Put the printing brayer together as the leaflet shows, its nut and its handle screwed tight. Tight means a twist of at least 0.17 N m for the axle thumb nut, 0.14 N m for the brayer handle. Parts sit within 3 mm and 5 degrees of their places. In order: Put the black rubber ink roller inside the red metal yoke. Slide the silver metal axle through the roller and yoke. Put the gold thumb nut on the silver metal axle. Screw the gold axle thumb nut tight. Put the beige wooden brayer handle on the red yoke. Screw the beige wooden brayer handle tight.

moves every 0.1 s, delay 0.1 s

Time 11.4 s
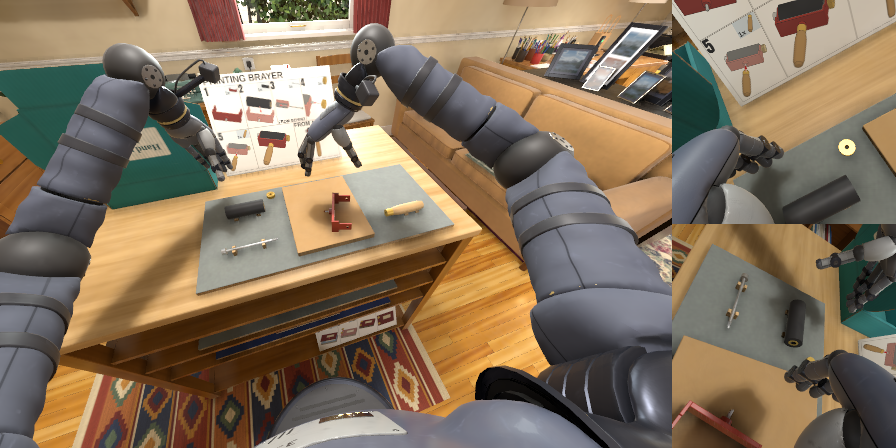C548 R502572362517599500402517503096t515488623i521606624m504606625r487607622l472604602e580549328 L437577367530591472526464410096t515512623i521394624m504394625r487393622l472396602e400566297 E490549

hold
hold
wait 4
Li501500500r500507501l500501501
Li502500500m501500500r500533498l502518507
Lm502500500r502561474l505549500
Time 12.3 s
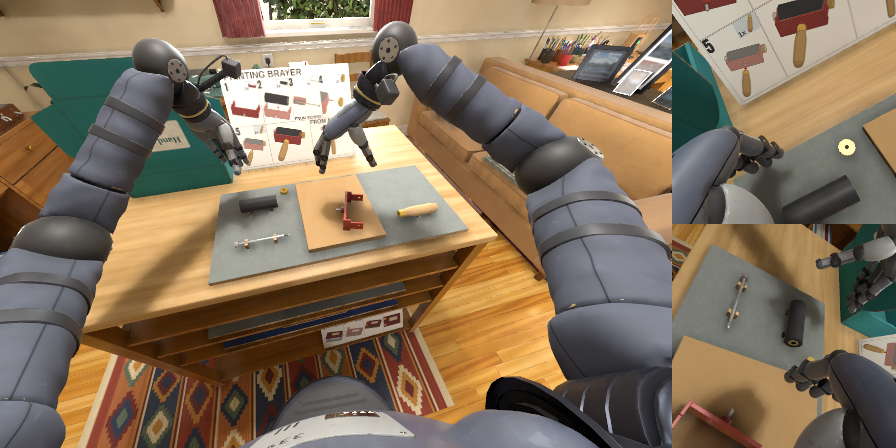C548 R507572362517599499402517507096t515488623i521606624m504606625r487607622l472604602e583549325 L443577369529591471523464409096t515512623i521394624m504394625r488395622l472396602e403566301 E492549

Li502500500r502554453l507562474
Lr504530452l505543454
Lr502507473
Lr500501492l501500480
Lr500500495
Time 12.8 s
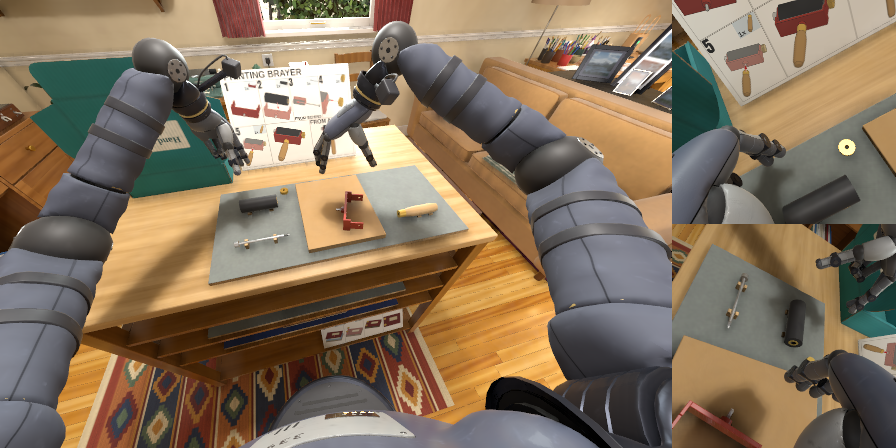C548 R507572362517599499402517507096t515488623i521606624m504606625r487607622l472604602e583549325 L443577369529591471523464410096t515512623i524395624m506394625r490460572l478462567e403566301 E492549

Ll501500496
Ri501500500r500494501l500499501 Lr500499497
Ri502500500m501500500r500467498l502482507 Lr500500498l500500499
Ri502500500m502500500r502438474l505451500 Lr500500499
Rr502445453l507438474
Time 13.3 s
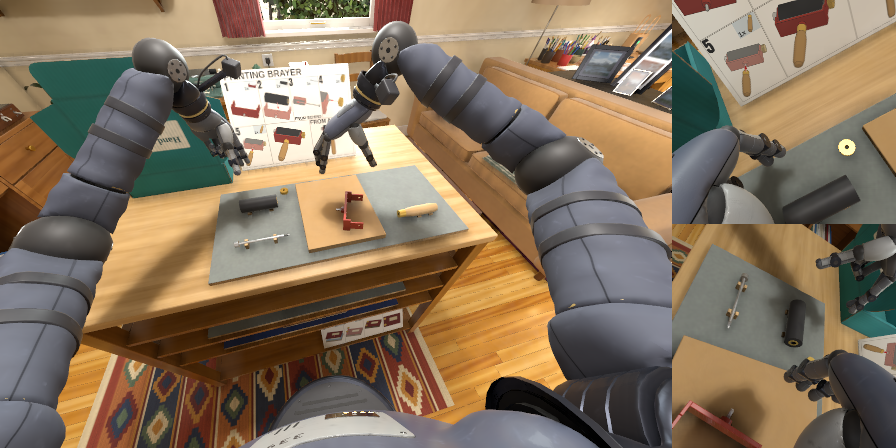C548 R507572362517599499402517507096t515488623i522605624m504606625r487595623l472600605e583549325 L443577369529591471523464409096t515512623i524395624m506394625r490460567l479461559e403566301 E492549

Rr503470452l505457454
Rr501493473l503485459
Rr500499491l500500480
hold
R500508502t500507501i501489501m500492500r500501496l500500498 L500509501t500493501i500510501m500508500
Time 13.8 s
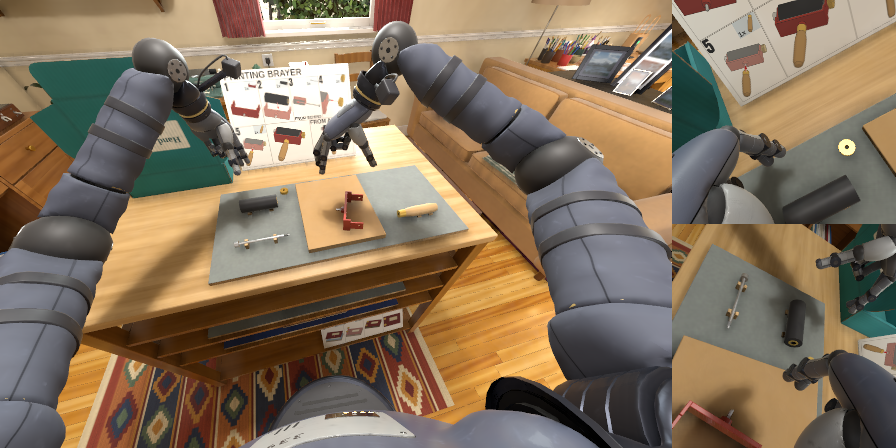C548 R507572362517599499402517507096t515488623i523606624m506606625r490539570l478539562e583549325 L443577369529591471523464409096t515512623i524395624m506394625r490460566l479461559e403566301 E492549

R500522502t500512501i501485501m500488500 L500525501t500488501i500515501m500512500
R500532502t500512501i500487500m500488500 L500537502t500488501i500513500m500512500
R501535502t500513500i500489500m500488500 L500540502t500487500i500511500m500512500
R501528502t500512500i500488500m500488500 L500533502t500488500i500512500m500512500
R500515501t500513500i500488500m500488500 L500517501t500487500i500512500m500512500
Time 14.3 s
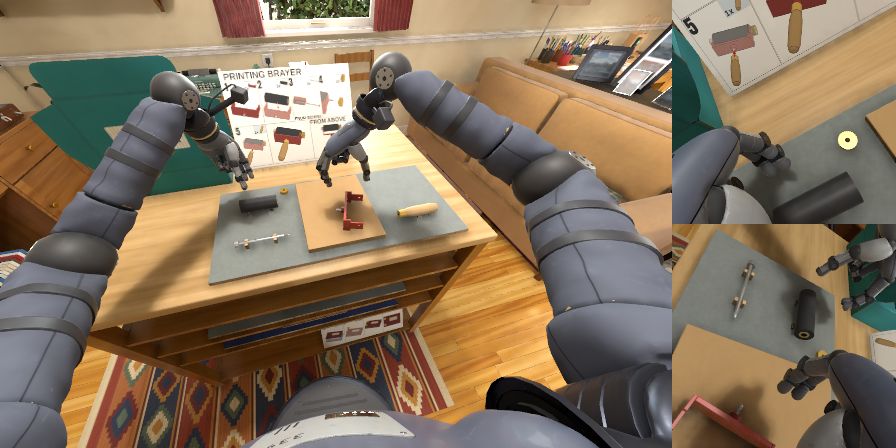C548 R507584362517599499402517507074t515502624i524589625m506592625r490540567l478539560e585555324 L443590369529591471523464410074t515498624i524411625m506408625r490460566l479461559e402574298 E492549

Rt500512500i500488500m500488500 L500505501t500490500i500505500m500510500
Rt500511500i500488500m500488500 Lt500496500i500503500m500505500
Rt500510500i500489500m500488500 Lt500497500m500503500
Rt500509500i500495500m501493500 Lt500497500i500504500m500502500
Rt500504500i500497500m500495500 Lt500499500i500501500
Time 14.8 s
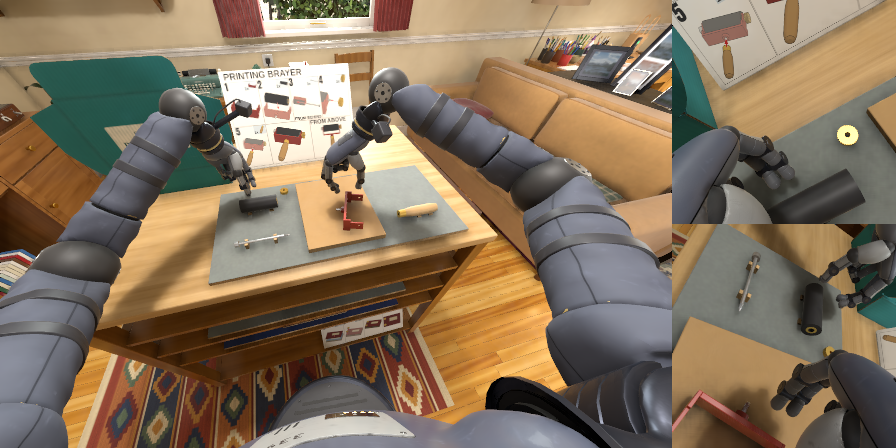C548 R507587362517599499402517507036t515520624i524569625m506573625r490540567l478539560e586557323 L443594369529591471523464409049t515485624i524422625m506421625r490460566l479461559e401576297 E492549

Rt500503500m500496500 L499501501
Ri500498500m500498500
Rt501509498i499495499m500496498r500500498l501500498 Li500499500
Rt500502500i500499500m500499500r500500499l501500500
Ri500501500
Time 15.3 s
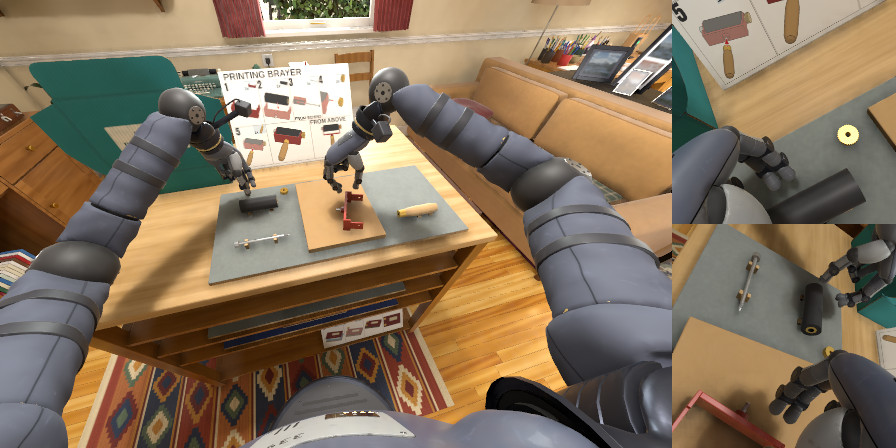C548 R508587362517599499402517507024t515527624i524565625m506566625r490540566l478539559e586557323 L443594369529591471523464409046t515484624i524423625m506423625r490460566l479461559e401576297 E492549

R500503502m500501501r500500501l500500501 L500503502
R500514505i500502500 L503515502500501500500
R500527507499500499500t500503500i500497500m500497500 L507529502
R500527506t500506499m500497499r500500499 L507528501
R500519505t500503500i500498500m500498500r500500499 L505519500
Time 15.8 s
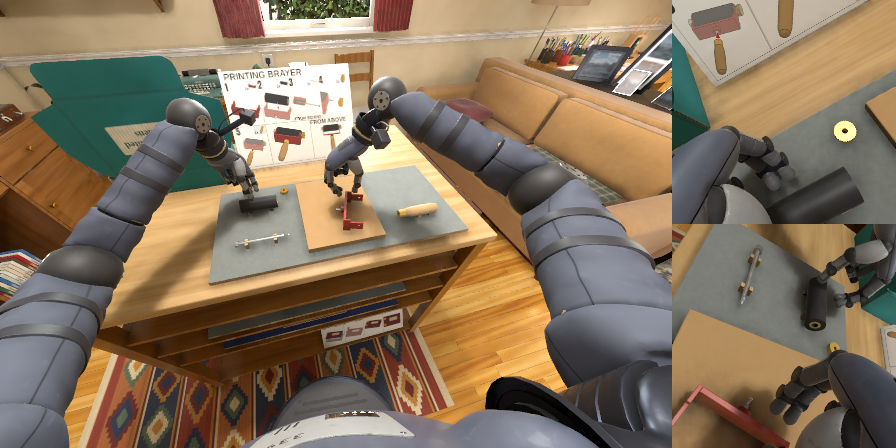C548 R508593363518598498402518507023t515528624i524565625m506565625r490540566l479539560e585560324 L444600369528591471522464409047t515484624i524423625m506423625r490460566l479461559e402579296 E492549

R500514502t500506498i500497499m500497499e507501497 L504513498
R499512501t501514496i499493498m500493498r500500497l501500498 L503511498
R499507501t500502500i500499500m500499500r500500501l501500500 L501508500
Rt500504499i500498499m500498499r500500499l500500499 L500504501
Rt499491503i501504502m500504502r500500502l500500501 Lm501499500
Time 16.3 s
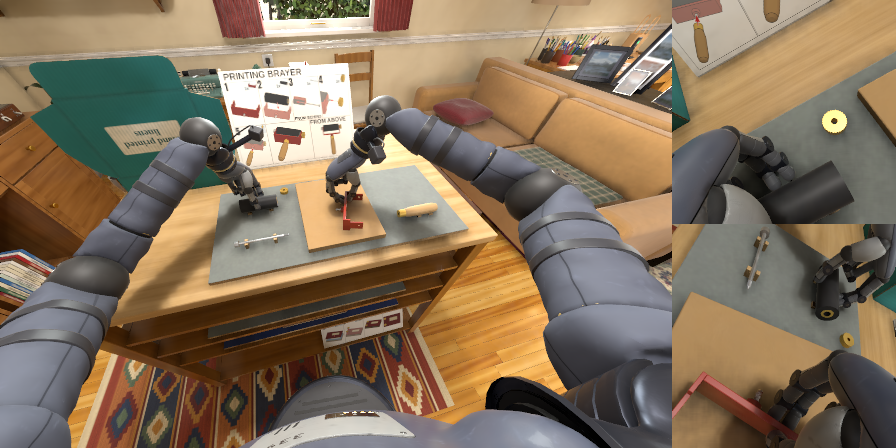C548 R508599364518598498402518507005t516539622i523559624m506559624r490540564l479539558e586562323 L446606368528591471522465409046t515484624i524423625m506424625r490460566l479461559e402583295 E492549

Rt500497502i500500501m500499501 Lt500497500i500504500m501503500
Rt500500501i500498501m500497501 Lt500489500i500511500m500510500
Rt500505500i500494500m500495500 Lt500492499i500503500m500503500r500500499
Rt500506500i500495500m500495500 Lt501482496i499508498m499507498r500500497l500499498
Ri500494500m500495500 Lt502472491i498513496m499511495l501500497
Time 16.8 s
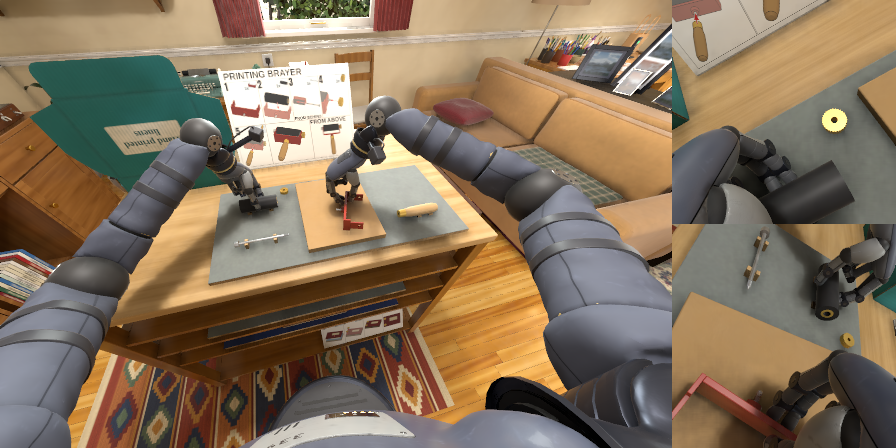C548 R508599363518598498402518507007t515536624i524558626m506558625r490540566l479539559e586562323 L446607368528591471522464409035t515479625i524428626m506429625r490460566l479461559e402583294 E492549

Rt500504499i499497499m500498499 Lt503470490i498516496m499515495r500500497l501500497
Rt502516493i498491496m499493496r500501498l500500498 Lt503470489i498518495m500517494r500500497l501500498
Rt504528486i497487493m499488492r500500497l501500497 Lr500500497l500500498
Rt504532483i497484492m499486491r500500497 Lt503470489r500500497l500500498
Rt504530484m499486492r500500497l501501497 Lr500500497l500500498
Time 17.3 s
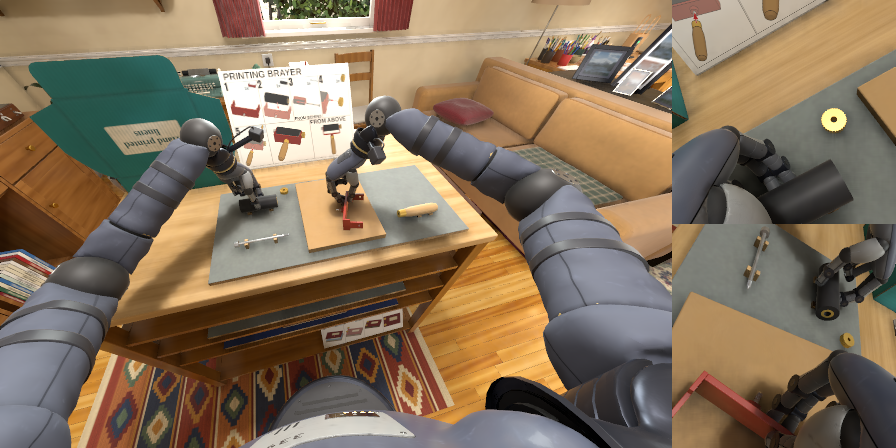C548 R508599363518598498402518507001t515540624i524556625m506555625r490540564l479539558e586562323 L446607368529591471522464409032t515476624i524429625m506429625r490460561l479461555e402583294 E492549

Rt503529485i496483493r500500497
Rr500500497l500500498 Lr500499498l500499498
Rr500500497l500500498
hold
Rr500501497l500501498 Lt503470490i498517496r499499499l500499499
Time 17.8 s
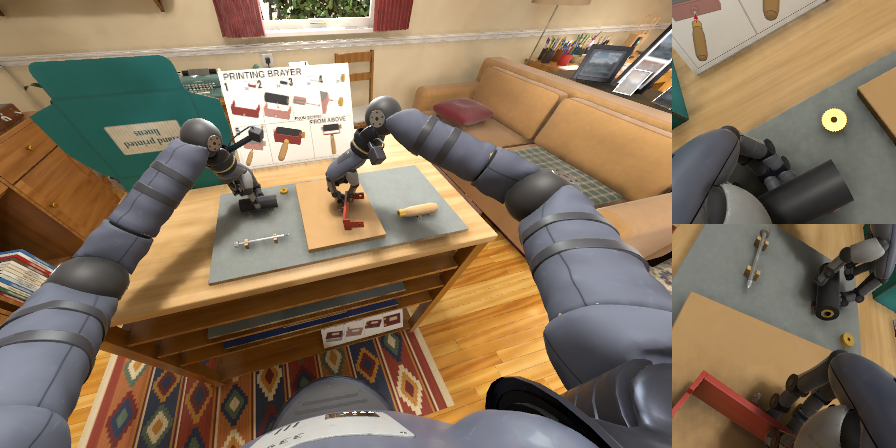C548 R508599363518598498402518507000t515540623i526555625m502555624r490540560l479540554e586562323 L446607368529591471522464409032t515476624i524429625m507429625r490460558l479460552e402583294 E492549

R500499501 L500498502
R500494501500498500500 L500491502
R499492501500493500500t503530485i494483492m503485492r500501499l500501499 L501485501t503471491i498516496m499515495r500499499l500499499
R498495500500484500500 L501482501t503472491m499514495
R498498498500477500500 L506482501t503473491i499515496r500499499
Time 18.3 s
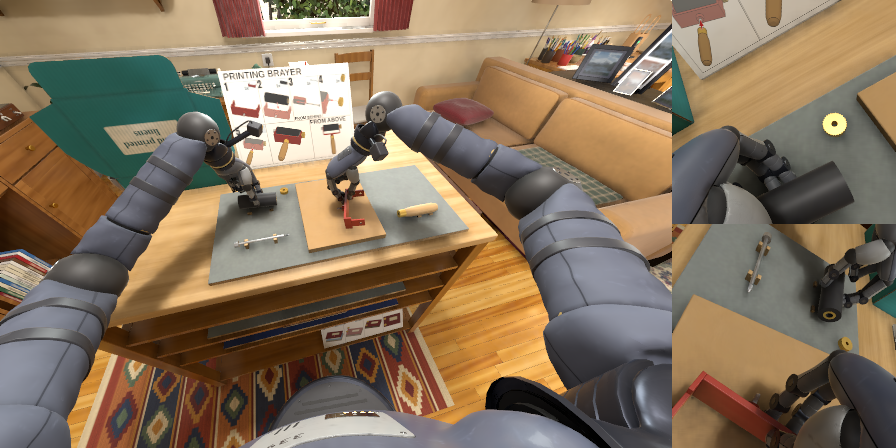C548 R508597363518598499402518502000t516540623i525555625m503555624r490541557l478541552e585561323 L446603368529591471522464409032t515476624i523429625m506429625r490459557l478459551e402581295 E492549

R498500498500473500500m498488494r499501499l500501499 L516482500t502473491r500499499
R498501498500472500500 L526481498t502474492i499514496m500513496
R499502497499472500500 L533480497e511489510
R500501496499472499500 L529484497
R500501496500472499500 L515492499
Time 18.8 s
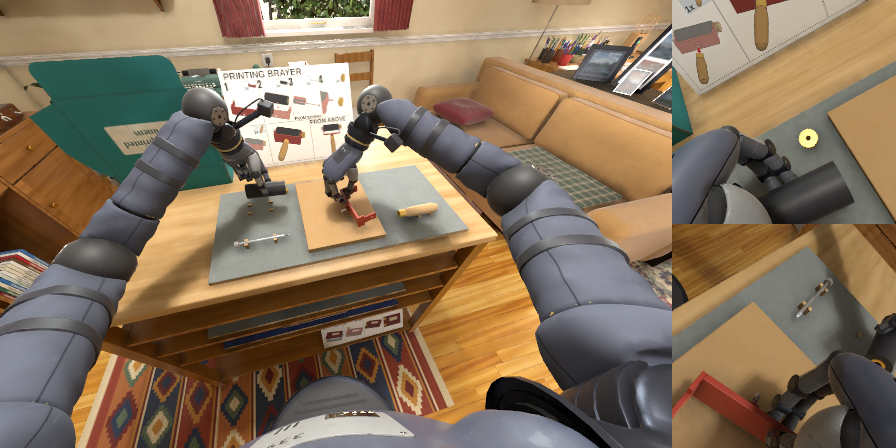C548 R507597362516598508412517455000t516540623i524555625m507555624r490542556l478542551e578562326 L457592366528591471522464409032t515476624i524429625m506429625r490457556l478458551e407576300 E492549

R500501496500472500500
R501501496500471500500e493495502
R502501496500471499500e493493502
R503500496499472499500e495490501
R504500496499472500500e499483501
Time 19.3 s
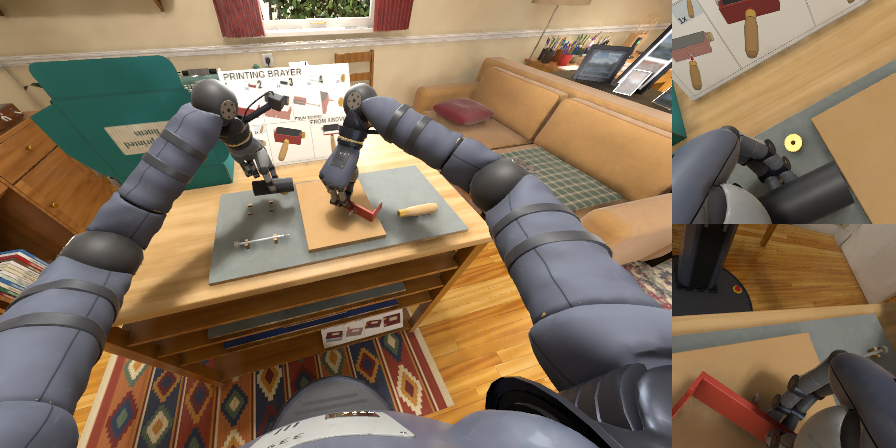C548 R507597359510598515448518416000t515540623i524555625m507555624r490542556l478542551e570560327 L460590366528591471522464409032t515476624i524429625m507429625r490457556l478458551e409575301 E492549

R504501496500472500500e502474501
R505501496500472500500e502476500 Le497499499
R506501496500472500500e501476500
R507501496500472499500e503474498
R508500497500472499500e502473498
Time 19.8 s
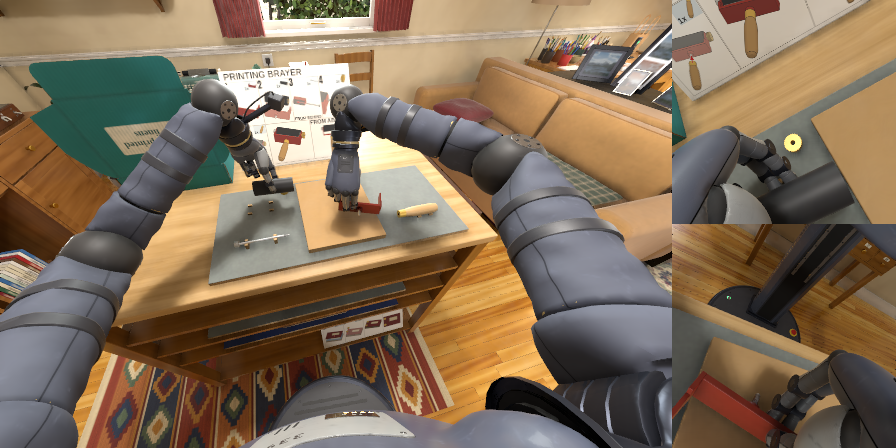C548 R510597356500598518499518402000t515540623i524555625m507555624r490542556l478542551e568549328 L460590366528591471522464409032t515476624i524429625m507429625r490457556l478458551e409575302 E492549

R507501497499474500500e503480498 Lt504475492
R505504498499480500500e504488498 L500501501
R503506500500487500500e505492498
R502508501500493499500e504492498 Lt503473492m499514495
R501508501t501517493i498490496m499493497e504492498
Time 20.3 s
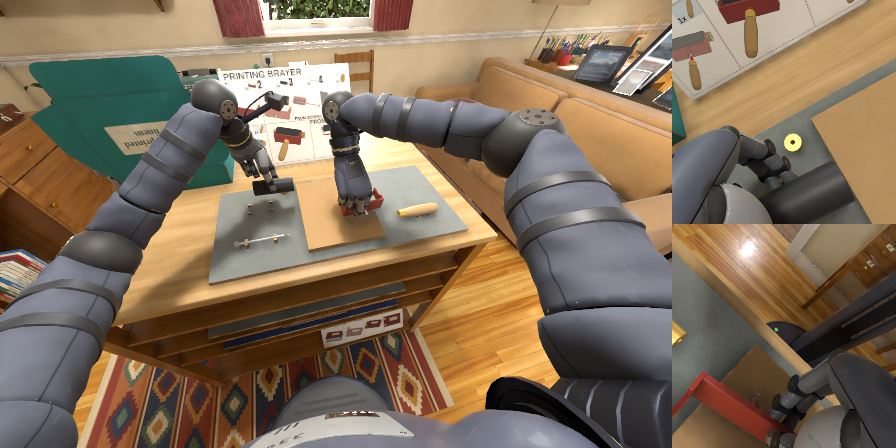C548 R513598354493598517539518410000t515540623i524555625m507555624r490542556l478542551e567541328 L460590366528591471522464409032t516476624i524429625m507430625r490457556l478458551e409575302 E492549

R499504501500500500500t500502500i500499500m500499500
Rt500499500i500501500m500501500
Rt500498500i500503500m500503500
Rt500497499i500504499m500504499
Rt500495500i500505500m500505500r500499502l500499501
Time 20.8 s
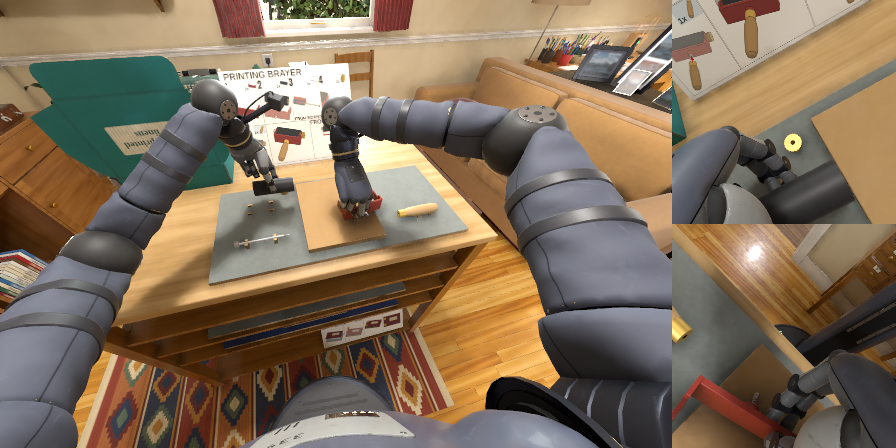C548 R513600354493598517541518410005t515537624i524557626m507557625r490542556l478542551e567540328 L460590366528591471522464409032t516476624i524429625m506430625r490457556l478458551e409575302 E492549

Rt500495500r500500504l500499503
Rr500499503l500499504
R500496502500501500500r500499506l501498506
R501485503500504500500 Lt502474491m500513495
R503481504499510499500t500492500i500508499m500507500r500499505l501500502
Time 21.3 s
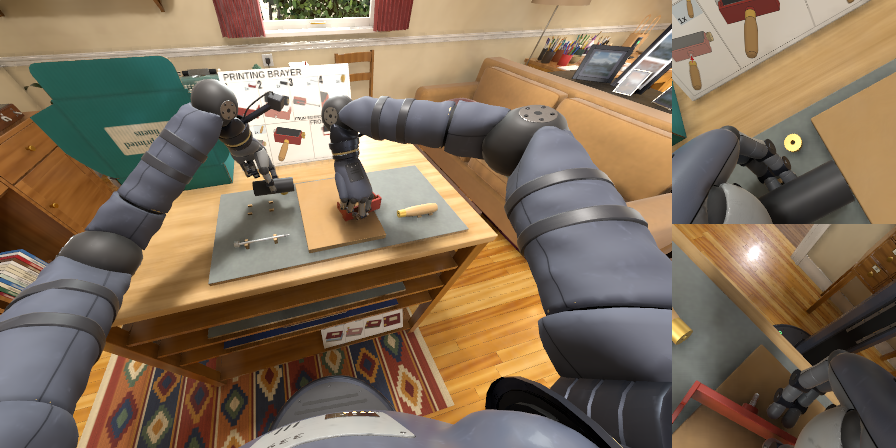C548 R513599354493598517540518410015t515532624i524562626m507562625r490541561l478540555e567540328 L460590366529591471522464409032t516476624i524429625m506430625r490457556l478458551e409575301 E492549

R505487506499520497500t500486501i500514500m500514501r500500502l500500502
R507493509498528496500m500512500r500500502 Lt502472491i498515496m499514495
R508496510498531496500e511495497
R509497510498532496500t500497500l501500501e512493497
R509497510499532496500e514494497
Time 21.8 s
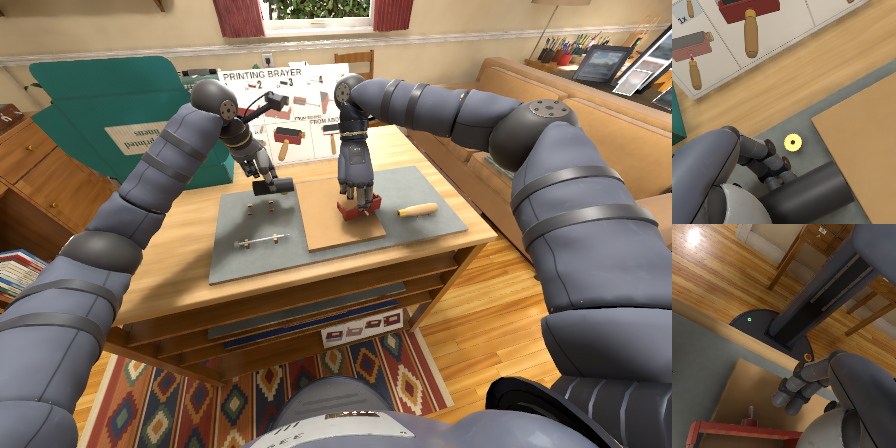C548 R517591357505599515503515401041t515519625i524575626m507575625r490540566l478539559e569538327 L460590366529591471522464409032t515476624i524429625m506430625r490457556l478458551e409575301 E492549

R509497510499531496500e516497497
R509497511498531496500e517495495
R510498511498532496500
R509498511498532496500
R509498511498531496500
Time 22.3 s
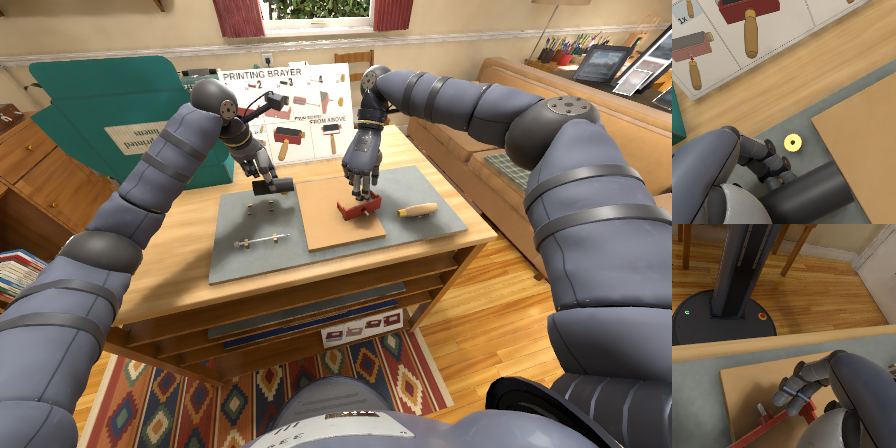C548 R523589361519598504446514417043t515518625i524576626m507575625r490540566l479540559e574537326 L460590366529591471522464409032t515476624i524429625m506430625r490457556l478458551e409575301 E492549

R510498511498531497500e522494493
R510499511498532497500e524492491
R510500511497532497500e524493490
R511500511497531498500e525494490
R511500512497531498500e525494489
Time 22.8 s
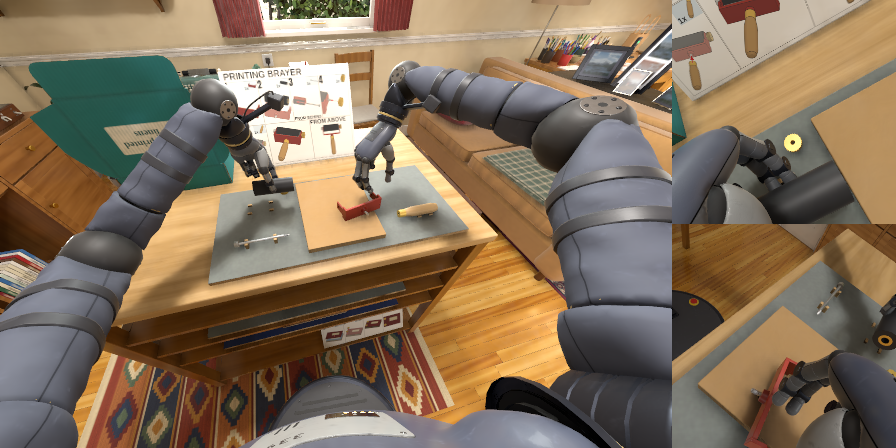C548 R528587365523596486409516461043t515518625i524576626m507575625r490540566l479540559e582536323 L460589366529591471522464409032t515476624i524429625m506430625r490457556l478458551e409575302 E492549

R511501511497532498500e526494488 L510502501500499500500
R511502511497532498500e526492486 L529503502500497499500
R512502511497532499500 L545503502500496498500
R513502511497532499500 L550503502500495498500e526498511
R513502510497531499500 L550503502501495498500e520487511
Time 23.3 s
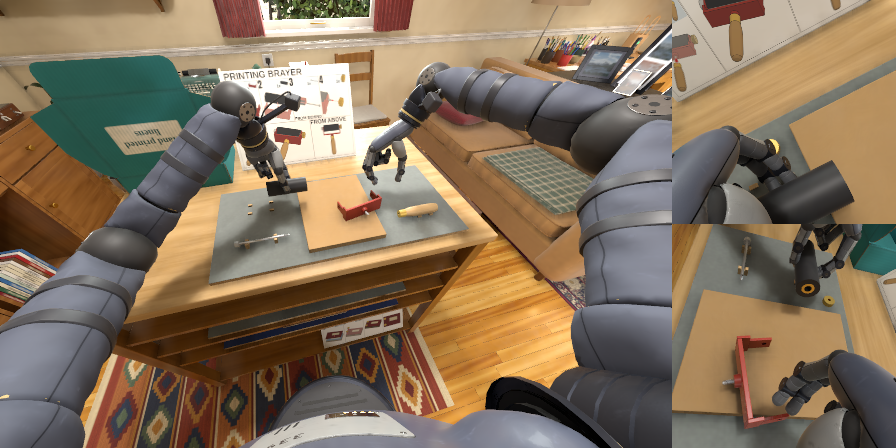C548 R534587370512594469404519519043t515518625i524576626m507575625r490540566l479540559e592534319 L472590366531591472525464410032t515476624i524429625m506430625r490457556l478458551e416575304 E492549

R512503510496531500500 L549503502501495498500e516478511
R511502510496532500500 L548503502500495498500e520478511
R512503510497532499500 L549504502500495498500e528488509
R513503509497532499500 L550504502501496498500
R513503509496532499500 L549503502501496498500
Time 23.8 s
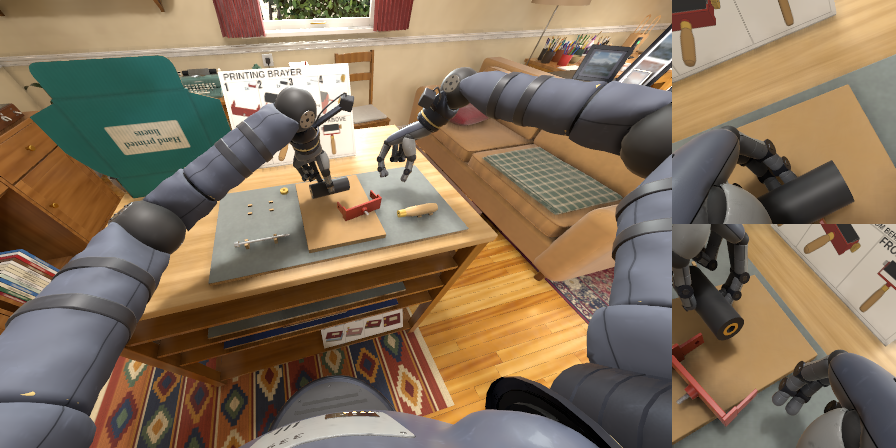C548 R540588374492592461431523569043t515518625i524576626m507575625r490540566l479540559e602531312 L499592366536590476532463413032t515476624i524429625m506430625r490457556l478458551e429567310 E492549

R509502507497526499500 L539502502501496499500e527491504
R504502505499513500500 L519502501t502473491
L503501501500499499500
hold
L499501502
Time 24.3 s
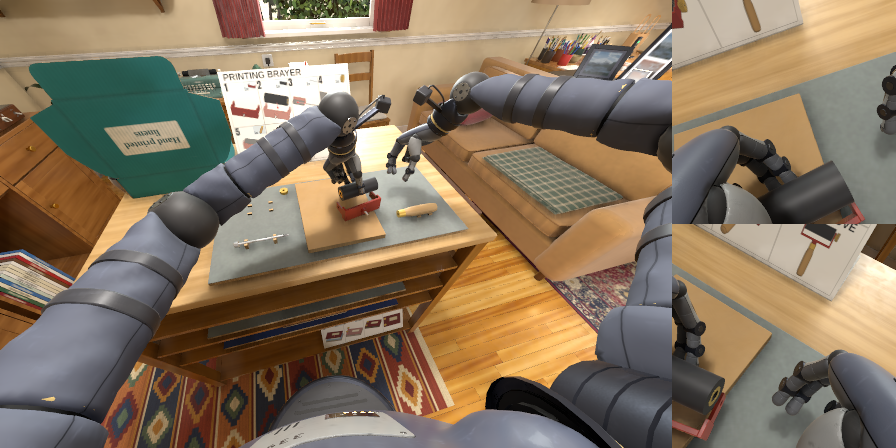C548 R543588377478590463460526588043t515518625i524576626m507575625r490540566l479540559e605528309 L515592367539590479536464414032t515476624i524429625m506430625r490457556l478458551e441565312 E492549

R500501501 L500503502500499499500
L499506501501495498500
L497508501501494497500
L496507501
L498506501500499500500
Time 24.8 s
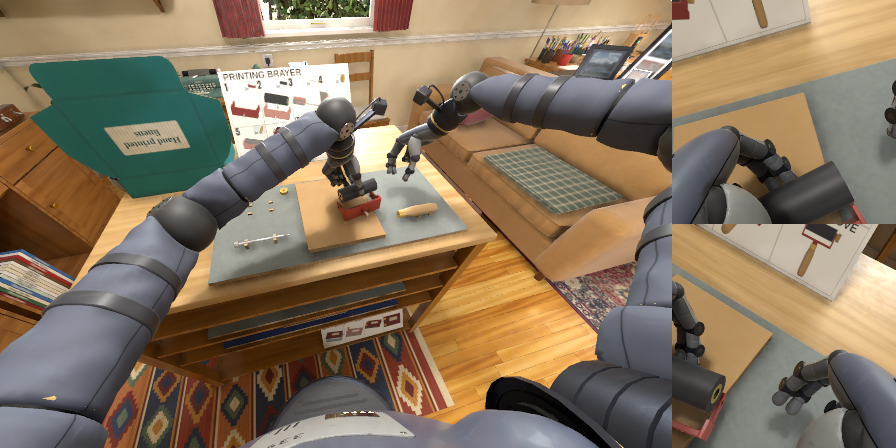C548 R543588377478590463460526588043t515518625i524576626m507575625r490540566l479540559e605528309 L515594367543588482540464416032t515476624i524429625m506430625r490457556l478458551e439567312 E492549

L499504501499500501500
L500504501498500502500
L500505501498500504500e502491502
L500507501498500505500e502489502
L500510502e500492502
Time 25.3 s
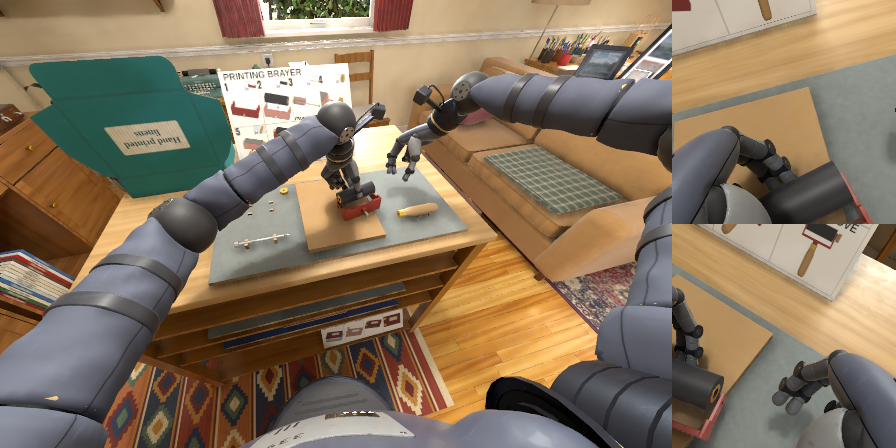C548 R543588377478590463460526588043t515518625i524576626m507575625r490540566l479540559e605528309 L514596366540589480541463417032t515476624i524429625m506430625r490457556l478458551e440567312 E492549

L500512502
L500512502500500500500
L500511501
L500508501
L500506502
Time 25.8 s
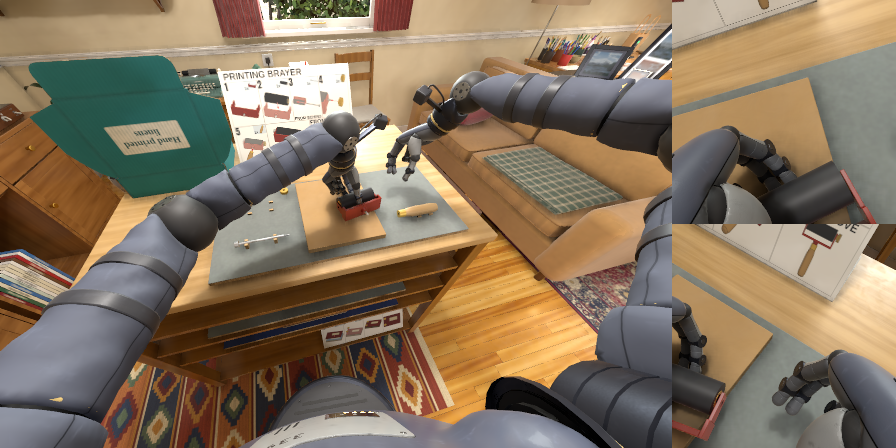C548 R543588377478590463460526588043t515518625i524576626m507575625r490540566l479540559e605528308 L514602366538590479542463417032t515476624i524429625m506430625r490457556l478458551e441567312 E492549

hold
hold
L500502501t502478494i498512497m500511496
Lt501491498i499505499m500505498
Lt500501500i500499500m500499500
Lt500502500i501498500m500498500
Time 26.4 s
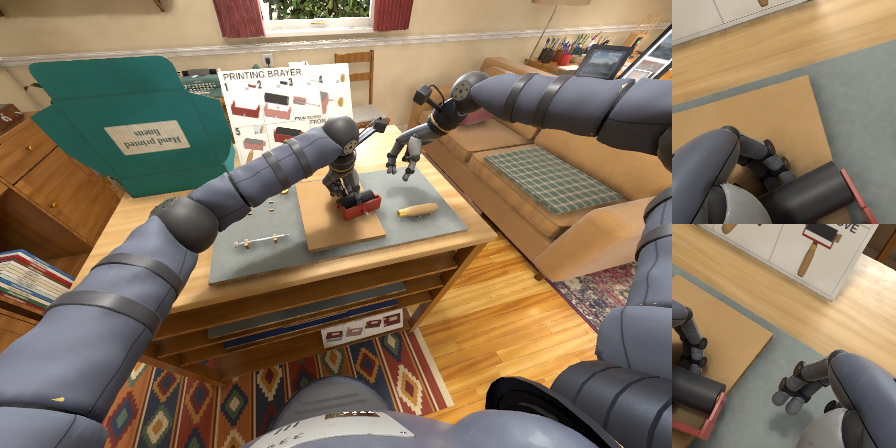C548 R543588377478590463460526588043t515518625i524576626m507575625r490540566l479540559e605528309 L514603366538590480542464417033t515477624i523429625m506430625r490457556l478458551e440567312 E492549

Lt500502500i500497500m500496500
Lt500503500i500496500m500495501
Lt500504500m500494501r500502503l500501501
Lm500493501r500502506l501502505
Lt500501500m500492501r500501505l500502504
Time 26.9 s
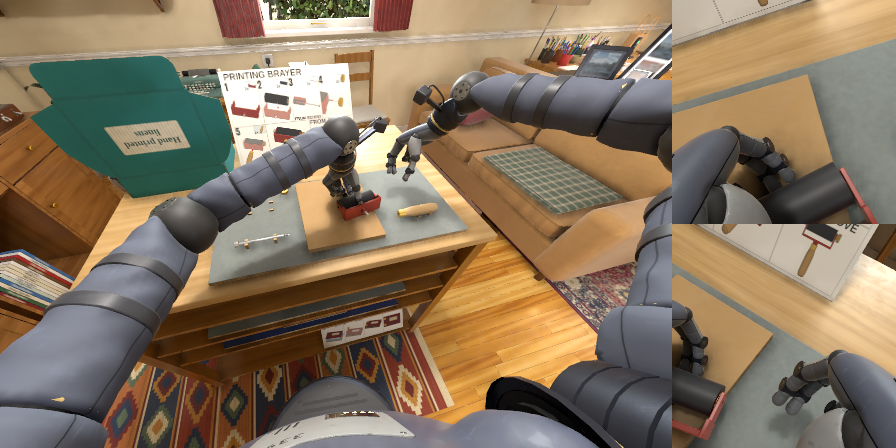C548 R543588377478591463460526588043t515518625i524576626m507575625r490540566l479540559e605528309 L514603366538590480542464417041t515482624i524425625m506428624r490458556l478458551e440567312 E492549

L498498503m500492501r500500503l501502506
L496493504m500492502r500500502
L495490505m500496501r500500502l501501504
L494489504m500503500r500500502
L491485503r500500502
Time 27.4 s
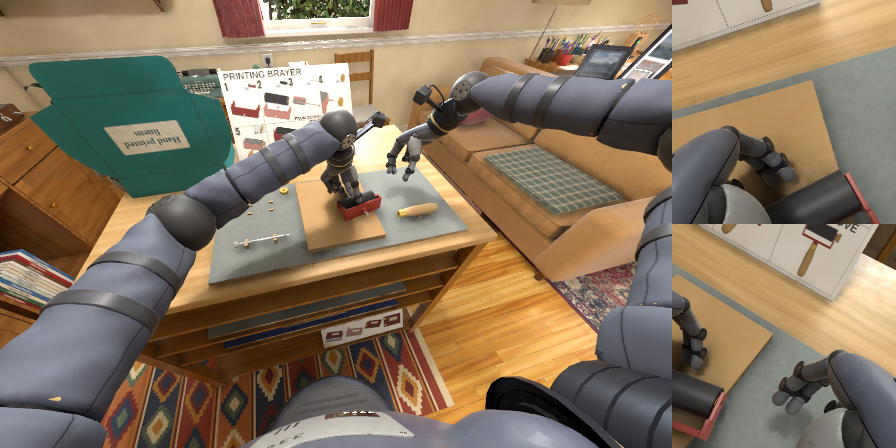C548 R543588377478590463460526588043t515518625i524576626m507575625r490540566l479540559e605528308 L513600367538590480542463417046t515483624i524424625m506419626r490459563l479461558e440566312 E492549

L485483501502501502500t500497500i500503500r500501503
L472490491505503505500t500488500i500512500m500510500
R498502502 L458500479509505509500m500512500e451500492
R487504499499499498500 L451507472511506511500i500505500m500512500e444501487
R474506497498498495500 L449508470511507511500i500503500m500506500e446501483
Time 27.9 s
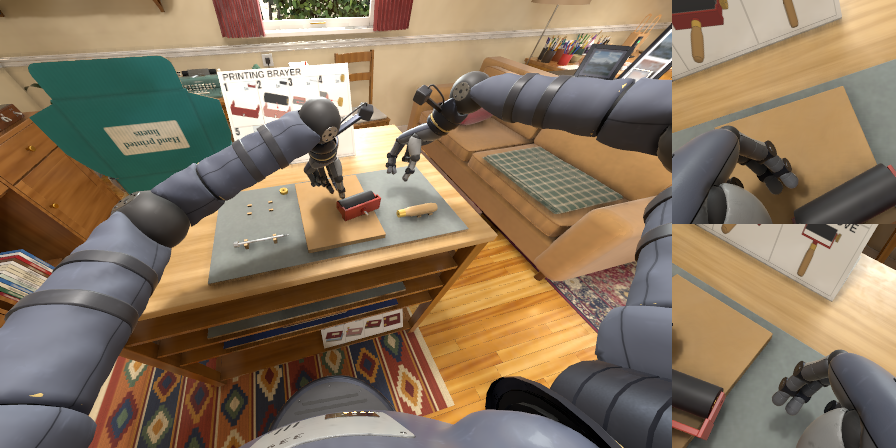C548 R543588377478590463460526588043t515518625i524576626m507575625r490540566l479540559e605528309 L500594363530594486541474413027t515474624i524434625m506430626r490460566l479461560e427564310 E492549

R467508496497497494500 L449509469511507511500i500502500m500501500e448500479
R467509496497497495500 L449510469511506512500t501493498i499506499m500503498r500499498l500499498
R468509496497498495500 L450510470510506512500t501500500i500501500m500501500r500499500l500499500
R468508496497498495500 L451509470510507512500i500499500
R468508497497497495500 L450509469511507512500t500503501m500499501r500500501l500500501
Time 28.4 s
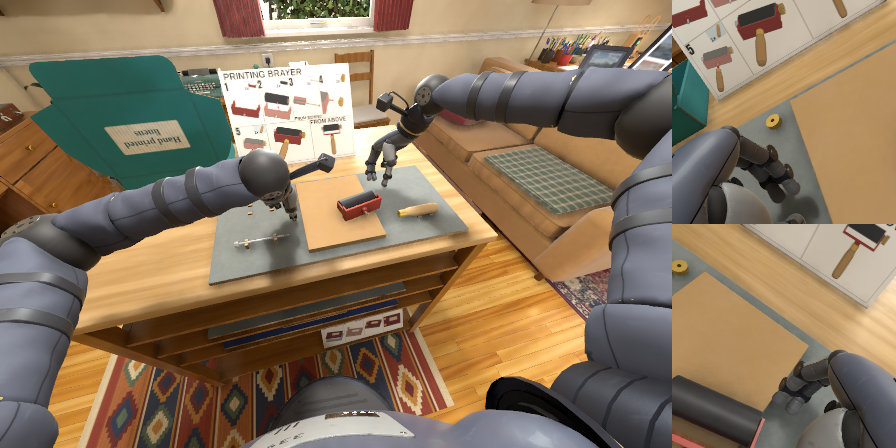C548 R528592374488590458459534584043t515518625i524576626m507575625r490540566l479540559e593526315 L471598347509599505533502406015t515467623i523439625m506437625r490460565l479461559e399565298 E492549

R469507497498497496500 L452509470510506511500e455495459
R479505498499498497500 L470507481506504507500
L490503494
hold
hold
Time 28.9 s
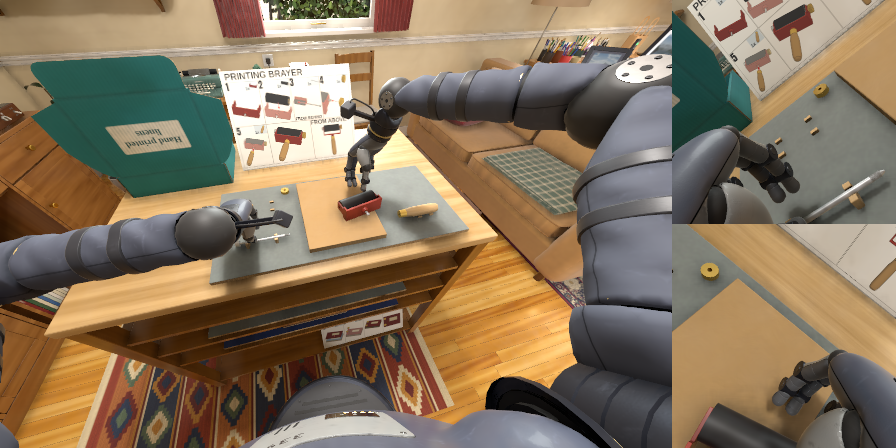C548 R516594372497589455458540582043t515518625i524576626m507575625r490540566l479540559e583525321 L452600335495598520523521405020t515471624i524436625m506436626r490460566l478461559e382564283 E492549

R500502502
hold
R498501501 L498501501
R499501501
hold
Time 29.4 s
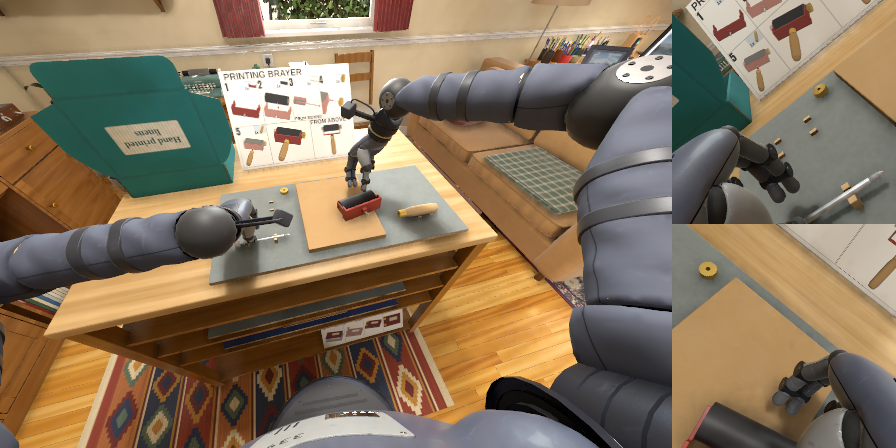C548 R516594372496589455458539582043t515518625i524576626m507575625r490540566l479540559e583525320 L452600335495598520523520405020t515471624i524436625m506436626r490460566l478461559e382564283 E492549

hold
L499502501
hold
R500506499 L500507501t500498500i500501500m500502500
R501516492 L501516500t500496499i500502499m500503499r500500498l501500498
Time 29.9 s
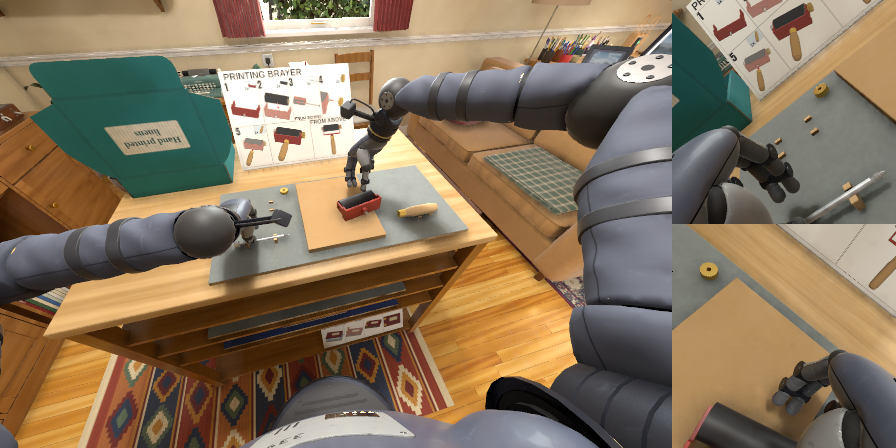C548 R515594371496589455458539582043t515518625i524576626m507575625r490540566l479540559e583525320 L452600335495598520523520405019t515470624i524436625m506436626r490460566l478461559e381564283 E492549

R502522488 L501521500t500499500i500501500m500501500r500501500l501500500
R501519491e513504496 L500518501t500497499i500502500m500502499r500500499l500500499
R500512496e511505497 L500511501i500501500r500499498l500500498
R500506499e507500497 L500506501t499500500m501500500r500500501l500500501
Re505495496 L500503501t500499500m500501500r500500501l500500501
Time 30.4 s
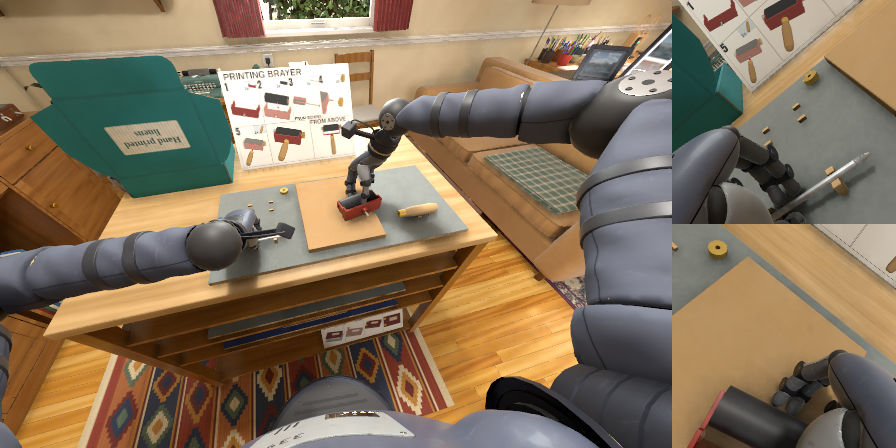C548 R516602366496589455458539582043t515518625i524576626m507575625r490540566l479540559e586528320 L452608335495598520523520405013t516467623i524439625m506439625r490459564l479461558e381568282 E492549

Lr500500499l500500499
Rt500506500i500494500m500495500 Lt500498501i500503501m500504501r500500501l500500501
Lt500498501
Rt500506500i500494500m500495500 Lt500497500i500504500m500504500
Rt500502500i500499500m499500500 Lt500499499i500502499m500502499
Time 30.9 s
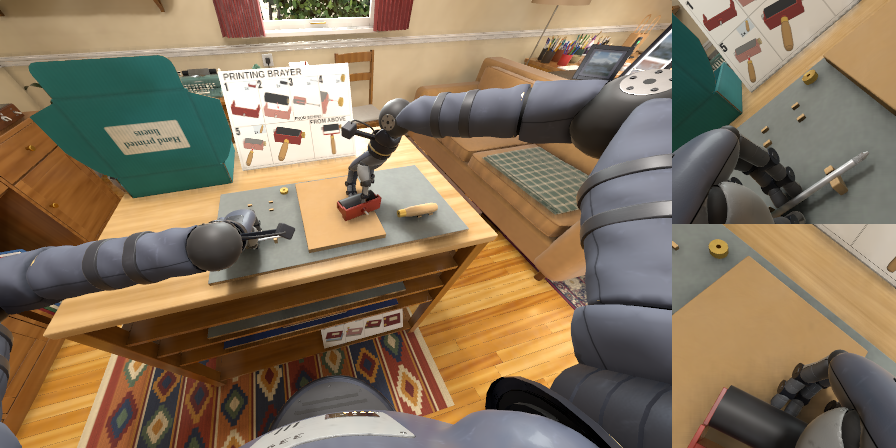C548 R516602366496589455458539582035t515522625i524571626m507572625r490540566l479540559e586528320 L452608335495598520523520405009t515465624i524441626m507442626r490460566l479461560e381568282 E492549

Rt500505498i499498499m499499499r500500498l500500499 Lt500496499i500503499m500503499r500500498l500500498
Rr500500497l500500497 Lr500500497
Rt500506499i499496499m500497499 Ll501500497
Rr500500497l500500498 Lr500500497
Ll500499498
